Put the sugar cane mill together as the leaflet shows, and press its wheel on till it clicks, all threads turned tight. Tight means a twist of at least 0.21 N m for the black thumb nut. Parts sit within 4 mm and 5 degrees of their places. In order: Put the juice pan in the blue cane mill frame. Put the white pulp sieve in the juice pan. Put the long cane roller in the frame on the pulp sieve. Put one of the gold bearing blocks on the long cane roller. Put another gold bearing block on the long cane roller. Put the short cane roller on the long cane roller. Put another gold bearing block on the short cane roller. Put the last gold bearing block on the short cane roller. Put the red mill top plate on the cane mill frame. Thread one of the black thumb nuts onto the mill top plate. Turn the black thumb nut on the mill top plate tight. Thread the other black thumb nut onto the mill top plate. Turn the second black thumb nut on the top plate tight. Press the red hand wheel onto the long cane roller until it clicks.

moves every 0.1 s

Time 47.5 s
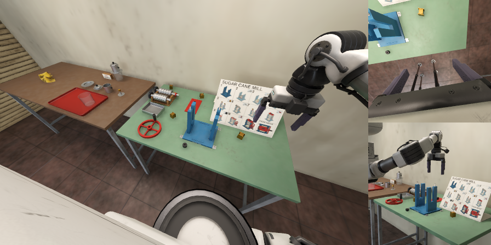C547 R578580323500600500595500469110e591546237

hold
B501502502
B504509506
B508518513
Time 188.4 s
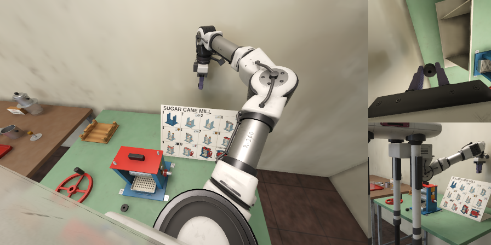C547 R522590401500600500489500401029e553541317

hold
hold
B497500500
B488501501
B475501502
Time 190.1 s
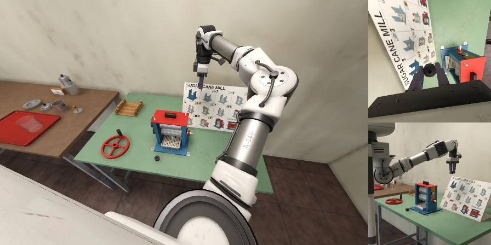C547 R522589402500600500489500401029e553541317

hold
hold
hold
hold
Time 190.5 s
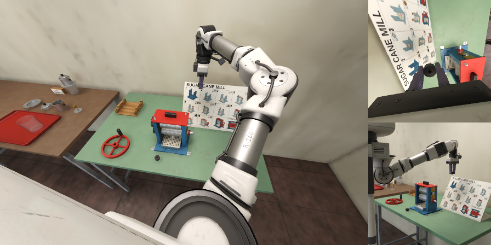C547 R522590401500600500489500401029e553541317

hold
hold
hold
hold
hold
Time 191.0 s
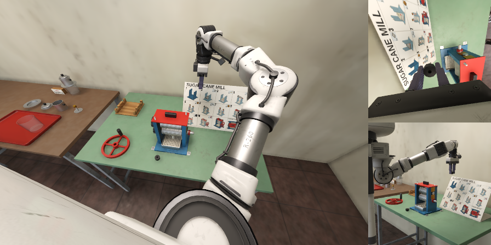C547 R522590401500600500489500401029e553541317

R495503493500493500500
R490507484500485500500e514505493
R483510473500475500500e521510490
R479513466500468500500e523511488
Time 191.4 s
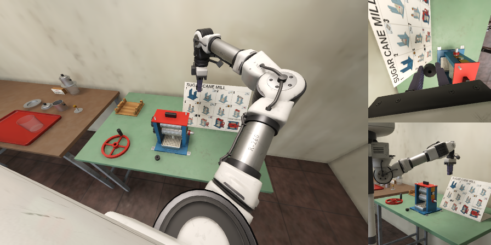C547 R519592396500600500508500400029e558543314

R475515461500462500500e521507486
R474516460499460500500
R475515461499462500500
R478514465499466501500
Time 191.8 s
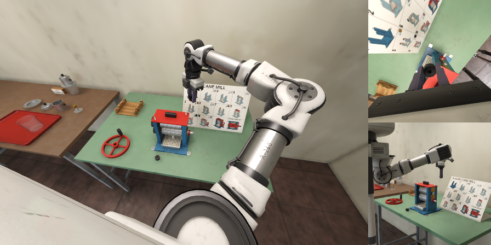C547 R509598380501600501558500418029e565546309

R483511473499474501500
R488507482499482500500
R494503491499491500500
hold
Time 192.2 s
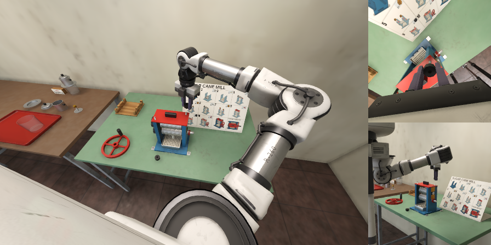C547 R503601371500600500578500438029e568548308

hold
R500500500
hold
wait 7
R499506499
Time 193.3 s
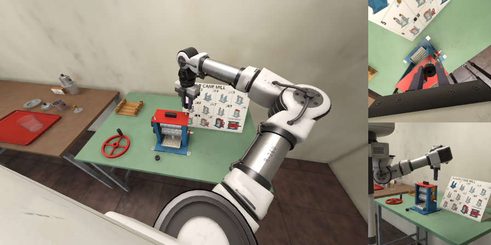C547 R504601371500600500578500437029e568548308

R498513498501500500500
R499516499
R499513499
R500507500
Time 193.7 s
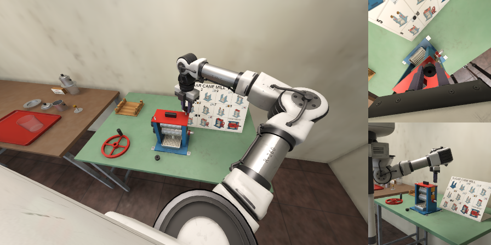C547 R503607371500600500578500437029e569550308

hold
hold
R500500500
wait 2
R500501500
R500502500
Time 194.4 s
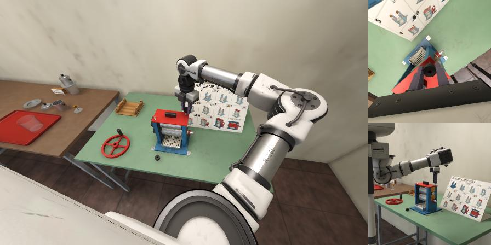C547 R503607371500600500578500437029e569551308

R500504500
R500504500
R500505500
R500505500
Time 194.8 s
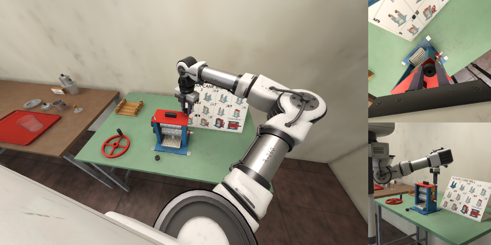C547 R503609371500600500578500437029e569552308

R500505500
R500505500
R500505500
R500505500
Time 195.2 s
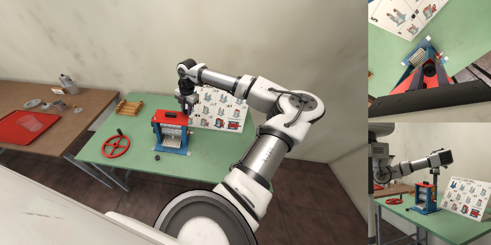C547 R503611371500600500578500437029e569552308

R500500500
hold
hold
hold
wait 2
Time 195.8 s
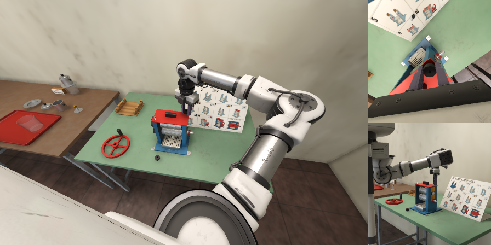C547 R503611371500600500578500437029e569552308

R501500500500524500500
R501500500500549500500
R501500500500563500500
R500500499500563500500e499493498
